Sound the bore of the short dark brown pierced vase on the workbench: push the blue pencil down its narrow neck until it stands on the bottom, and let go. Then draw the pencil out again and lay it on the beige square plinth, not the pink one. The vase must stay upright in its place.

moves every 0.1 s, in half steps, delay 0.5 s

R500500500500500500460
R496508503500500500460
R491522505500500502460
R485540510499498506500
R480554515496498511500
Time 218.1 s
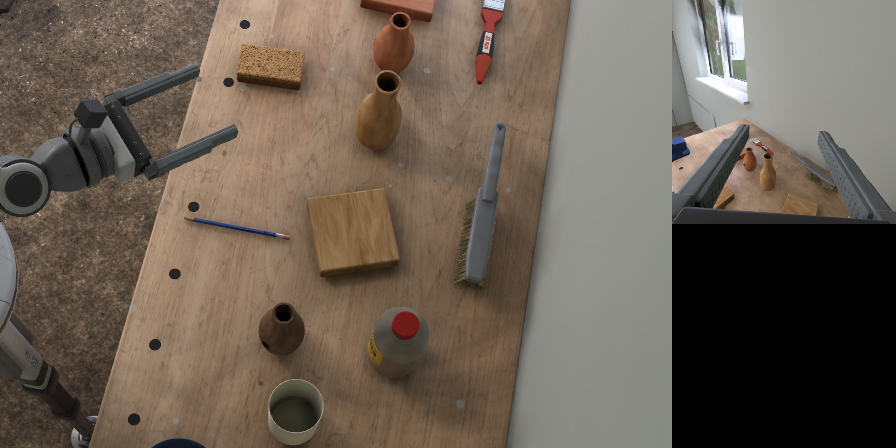C568 R490797408584513553553504415080e360752386

R477570522493494523500
R476584528489492536500
R479598534483490547500
R480606539480490552500
R482608539477494550500
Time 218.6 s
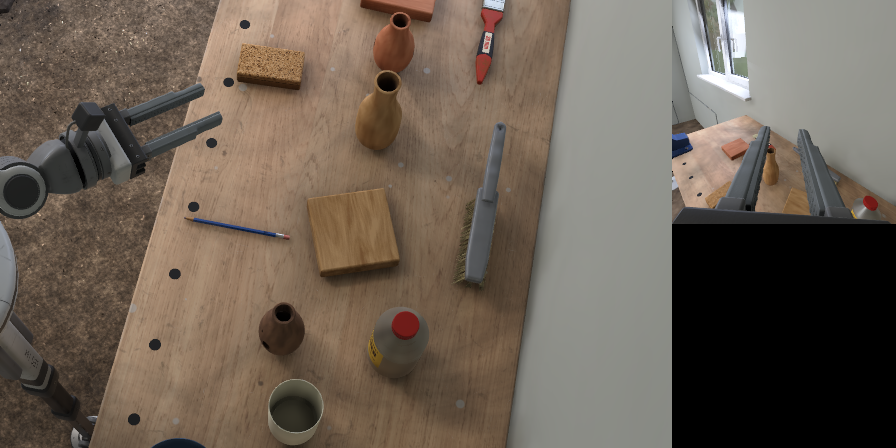C568 R487803409583516553553505415032e360752386

R486610539476496544500
R490610538475502538500
R491610536477506532500
R493606531479512523500
R492606528480518517500
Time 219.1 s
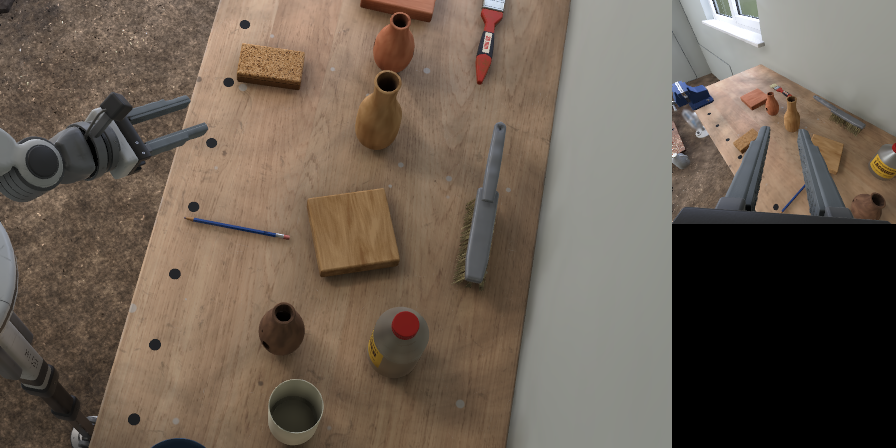C568 R481827418567551554556514418032e364751385

R495590521485518510500
R496562513491516505500
R497544505494514501500e538506500
R497538505494510501500e544508483
R498540500494512501500e552512468
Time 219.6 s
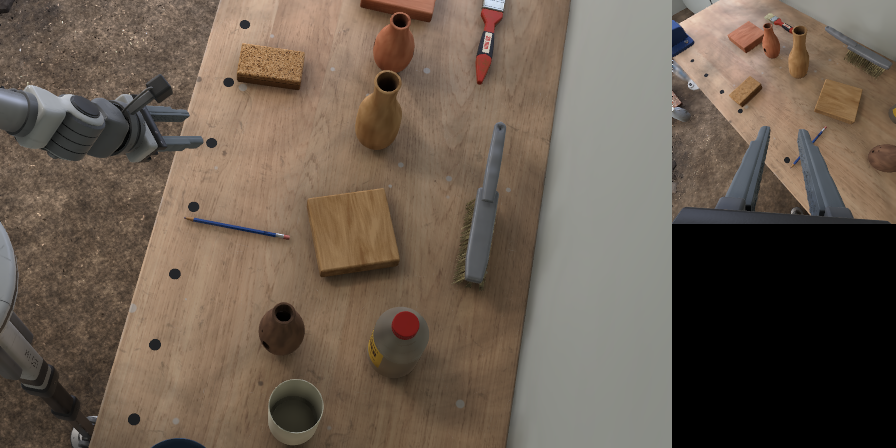C568 R479855427551577538547512413032e381750387

R501534504496512499500e552514472
R497554505493520497500e582526477
R495584505493532495500
R498602498495542491500
R499606492496548486500
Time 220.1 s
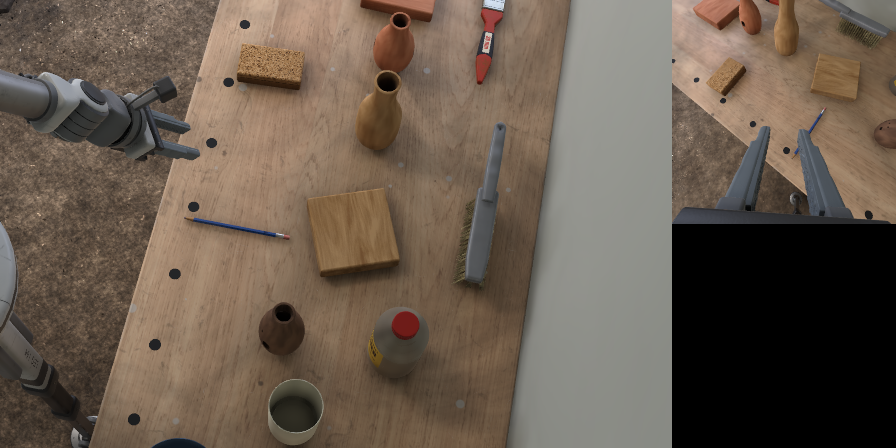C568 R478870429552582525535506407032e396753388

R500602484496546486500
R503596477498540488500
R506584475501526492500
R507574477501514494500
R509562478500508498500
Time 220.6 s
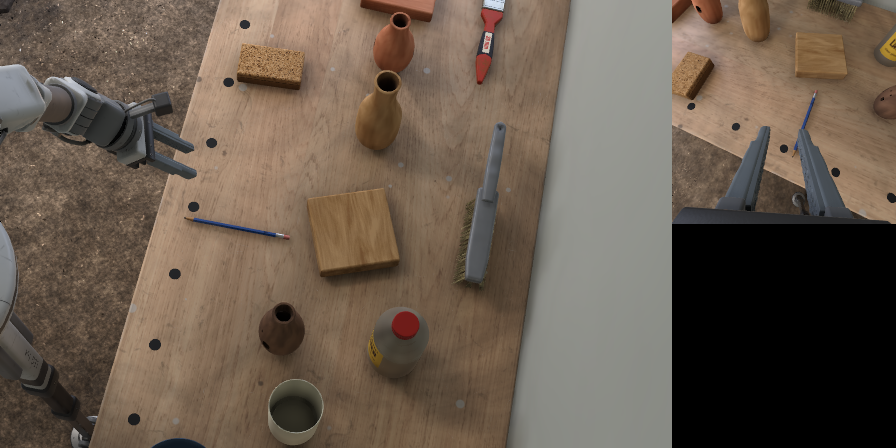C568 R478890430560580506509500400032e422763383

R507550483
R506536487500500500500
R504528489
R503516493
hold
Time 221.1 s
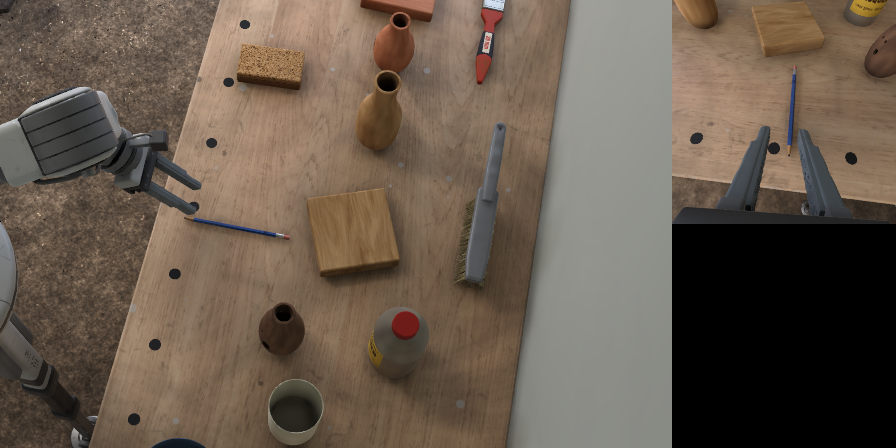C568 R479912424565575489484500401032e449788391

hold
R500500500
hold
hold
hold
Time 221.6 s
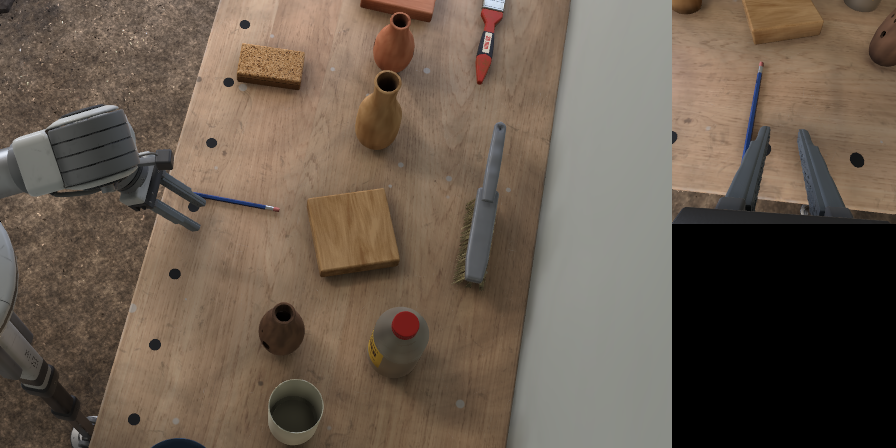C568 R480920422565575489483500401032e455797391

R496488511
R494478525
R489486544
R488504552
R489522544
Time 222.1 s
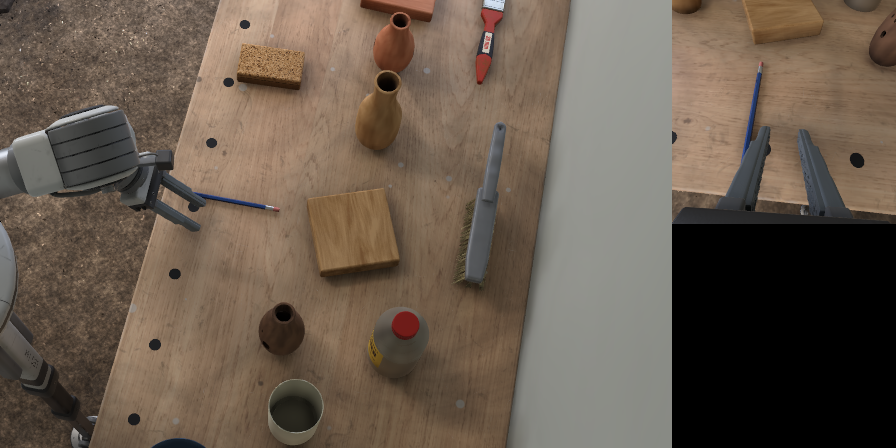C568 R480920422565575489483500401032e455797391

R490530530
R496530515
R499522506500498500500
R500512500
hold
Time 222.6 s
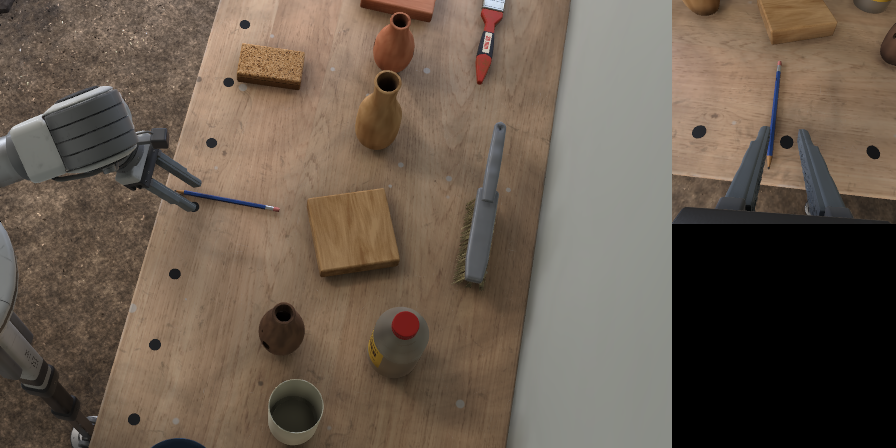C568 R478918431565575489483500401032e454797396

R500500502
hold
hold
hold
R500500500500500500475
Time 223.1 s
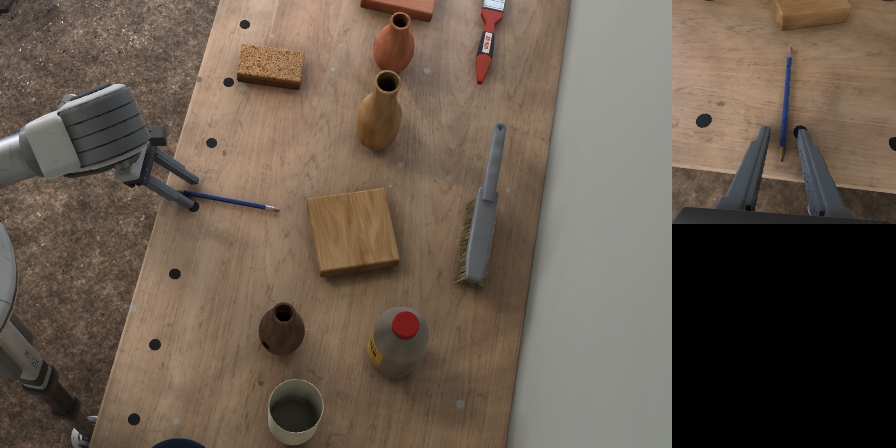C568 R477924433565575489484500401032e457803401

hold
hold
hold
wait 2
R500494500500500500497
R500484498
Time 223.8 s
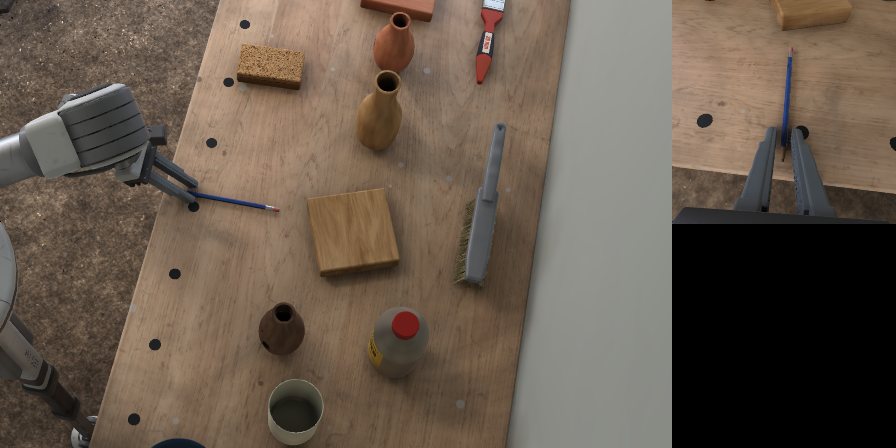C568 R477924434565575489484500401009e457803401

R499470496
R499460492498498500507
R498446484490492502500
R496434476483484505500
R497428470471474506500
R501428465461464510500
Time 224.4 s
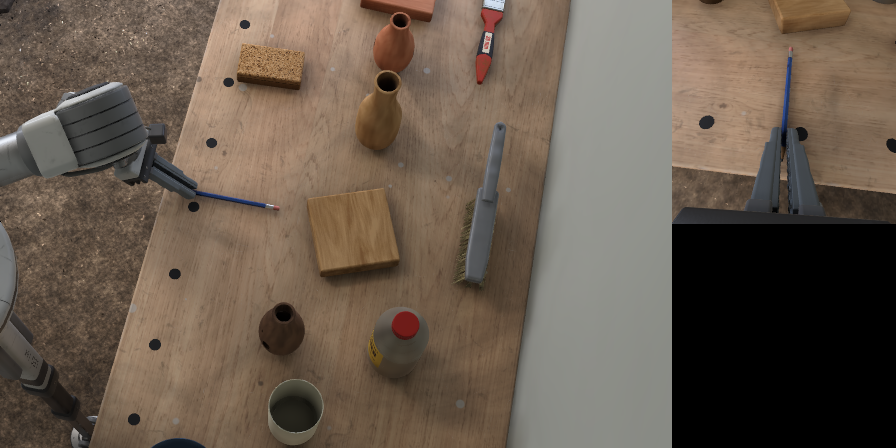C568 R477922433565575489484500401006e456802401

R503430463453458513500
R504432459450456516500
R506436459450456516500
R510438458452456517500
R513440455452456517500
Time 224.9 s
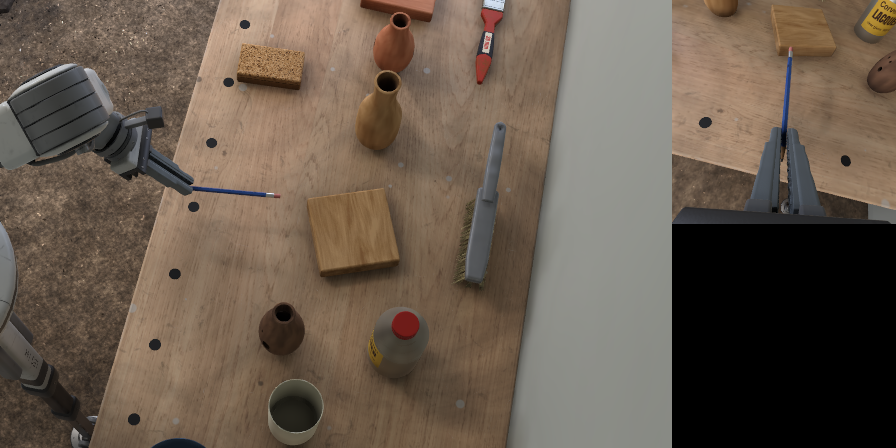C568 R476906428564575487498484401006e446785397

R517440453450454518500
R517442453450454518500
R519442453450456520500
R523444452450456520500
R527446451450456520500
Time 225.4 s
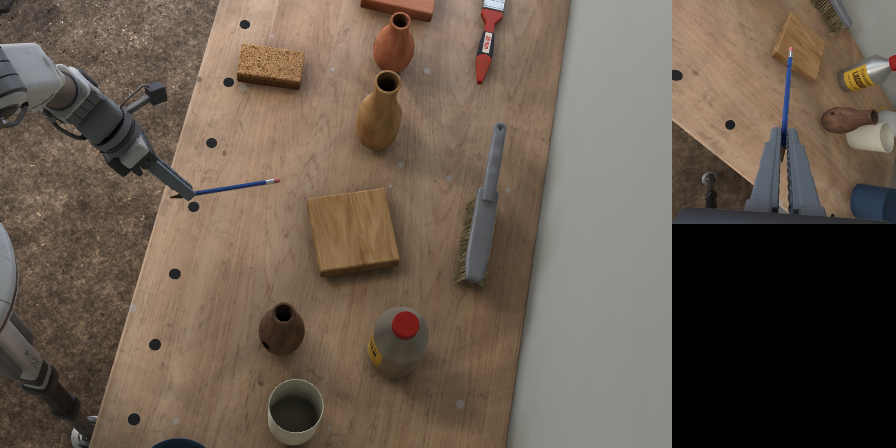C568 R478889417560577479539448424006e427766393

R529448451450456520500
R531448451451454522500
R533450452451454522500
R535452452453456521500
R539452452453456523500
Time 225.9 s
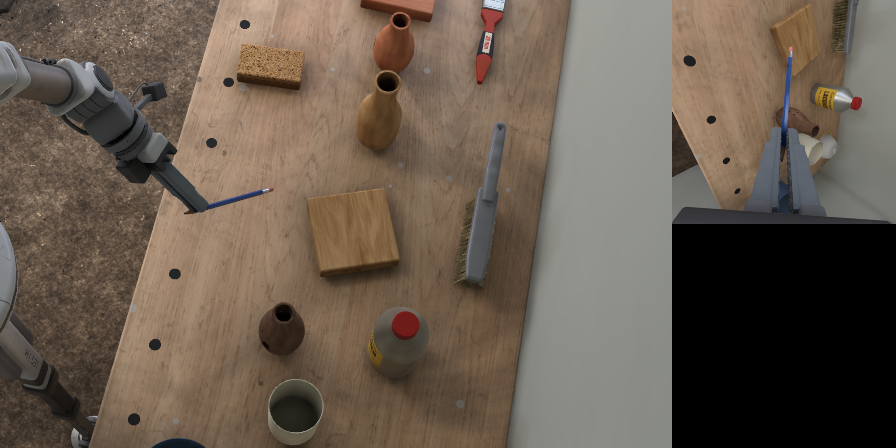C568 R483874405558575469570434473006e412758389

R541454449453456523500
R545458451453454523500
R546462455455456523500
R548466454461460522500
R550470456467464519500
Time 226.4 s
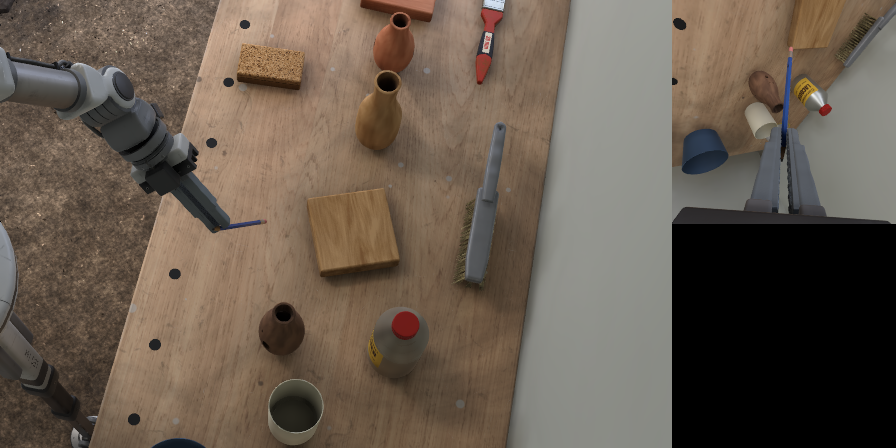C568 R492861392559571461581449530006e404755387

R551480460472472516500
R546492467481480511500e527510478
R537506474489488506500
R524516482494494503500
R513518494
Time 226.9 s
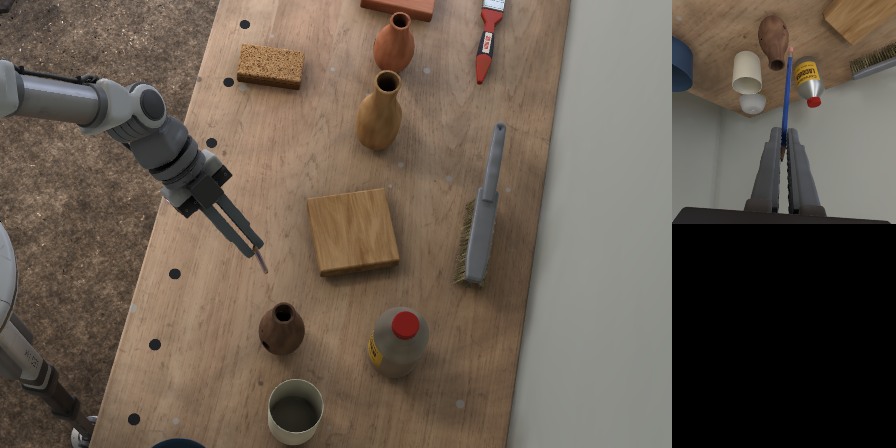C568 R504851380560567457568485572006e403754384

hold
R500502500
hold
hold
R500506498
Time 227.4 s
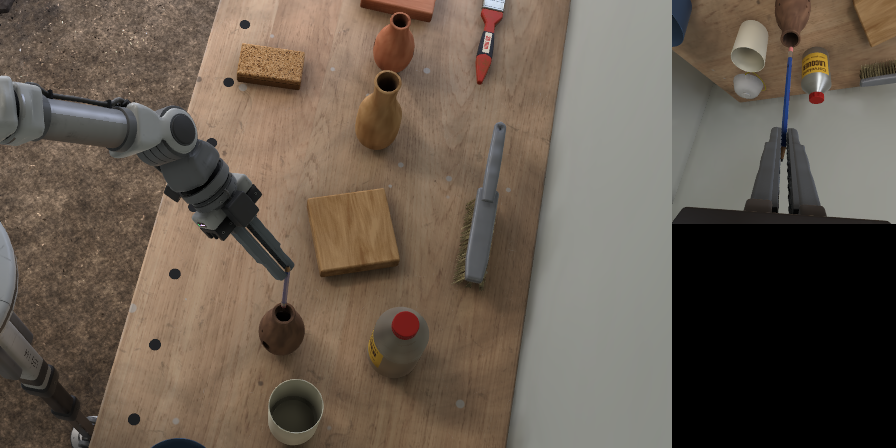C568 R513851373561566457558500582006e409757379

R498514498498500500500
R498520498
R498524500498500500500
R500528500
R500534500
R500540500
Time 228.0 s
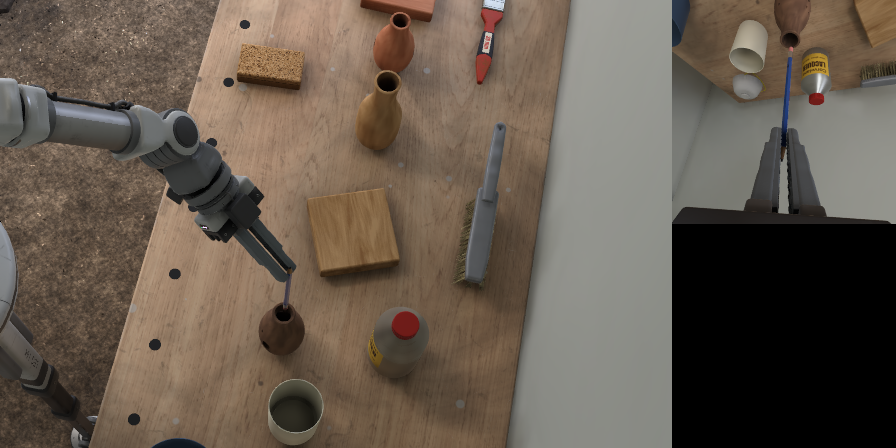C568 R513852373561566457558500582006e411757379

R500544500
R500548500
R500550500
R498552500
R498552500
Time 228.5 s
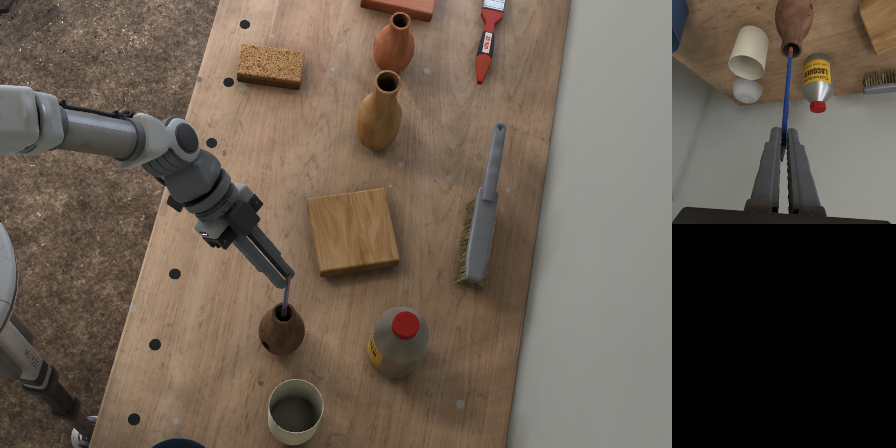C568 R513859373561566456558501582006e415760379

R500548500
R500544500
R500538500
R500534500
R500528500
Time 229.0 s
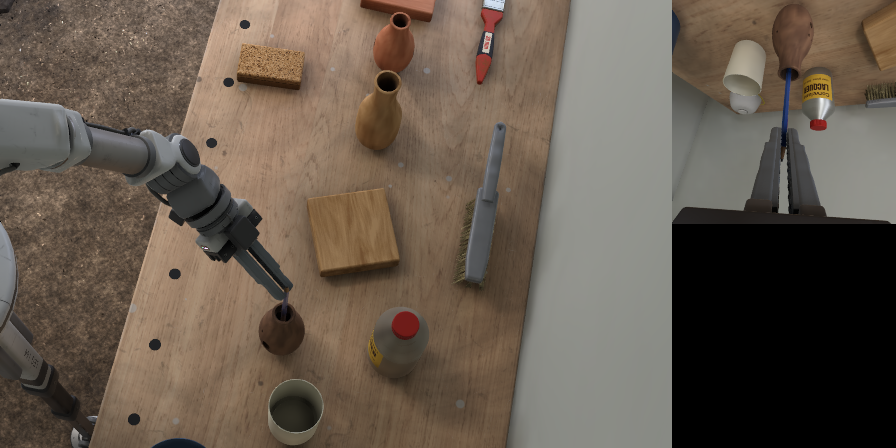C568 R513870373561566456558501582006e424765378

R500524500
R500518500
R500514500
R500508500
hold
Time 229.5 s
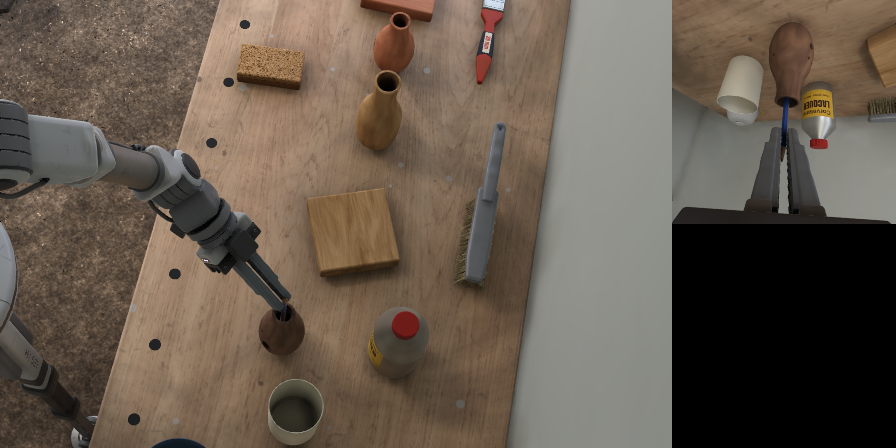C568 R513882373561566456558501582006e432770377

hold
R500502500500500500540
hold
hold
hold
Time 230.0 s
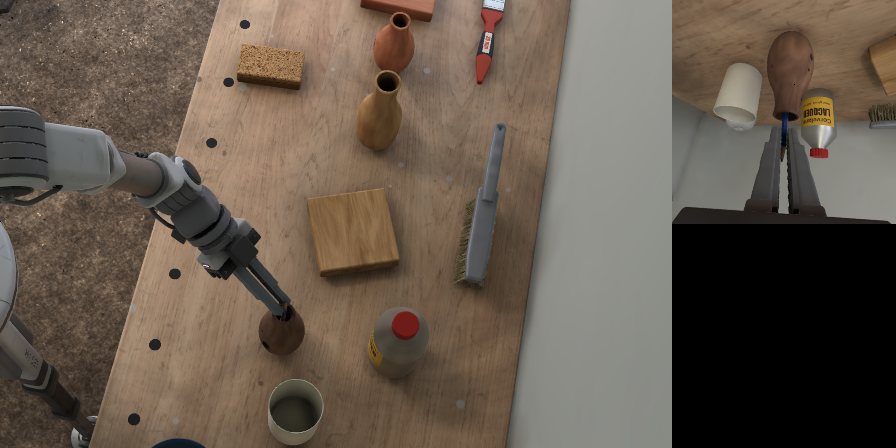C568 R513887373561565456558501582006e435773377

hold
hold
R495496505502500502500
R485490510505500505500
R480486515507500507500
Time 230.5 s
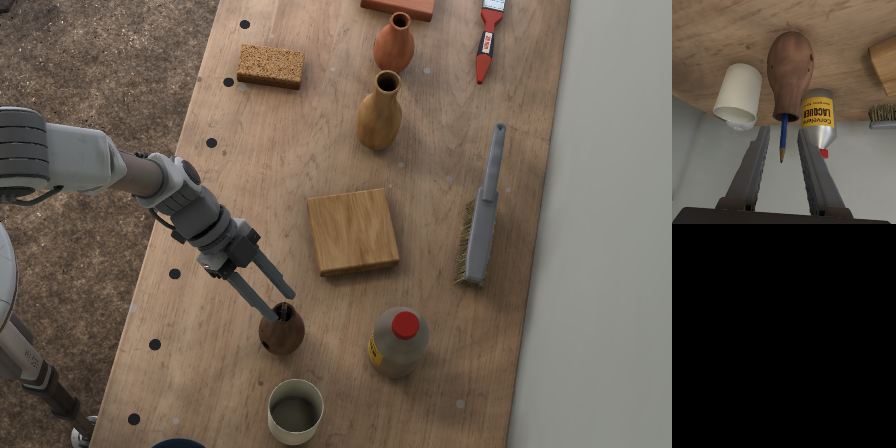C568 R513887373561565456558501582032e435773377

R478484515507502507500
R484488513505502505500
R493494507503500504500
R498498502
hold
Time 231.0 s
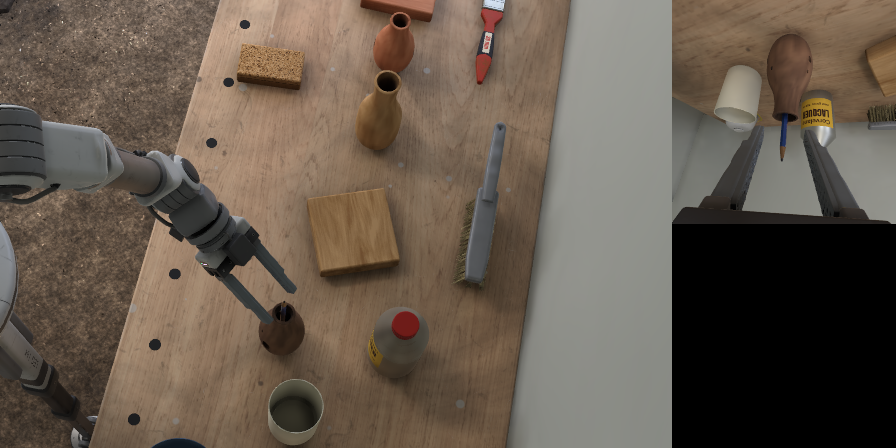C568 R512886374560567457558501582046e434772377

hold
hold
R507506493500500500488
R514512488
R520514485e516516483
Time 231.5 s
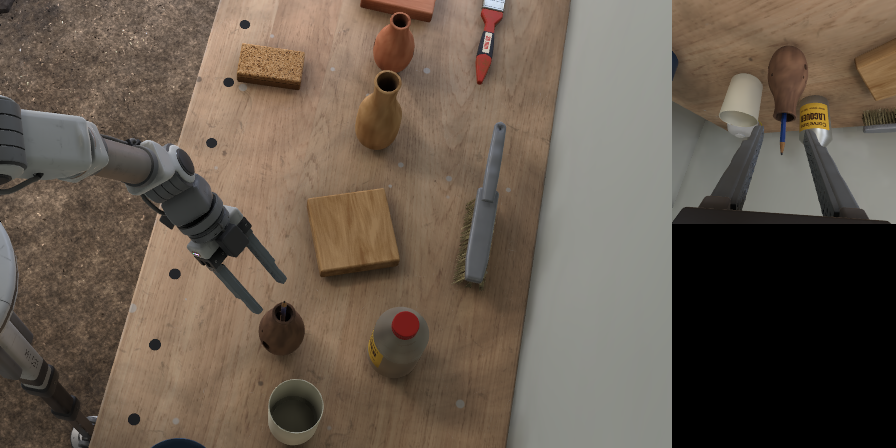C568 R509884376557571459558500581046e430768378

R518512485
R514508486502502500500
R511506490
R505504495500500500500
hold
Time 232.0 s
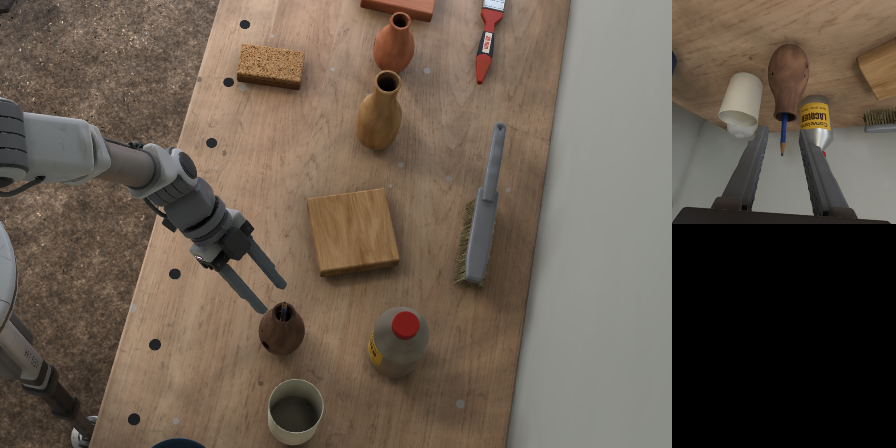C568 R510885375557571459558500581034e431769377

hold
hold
R500498502500500500473
hold
R502500500
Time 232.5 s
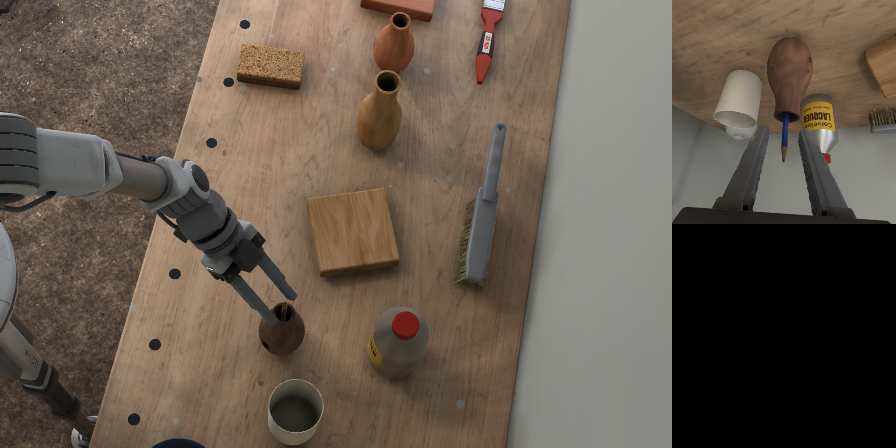C568 R513887372557571459559499581034e433772374

hold
R500502500500500500497
hold
R500496500
R500488500500500500507
R500472500
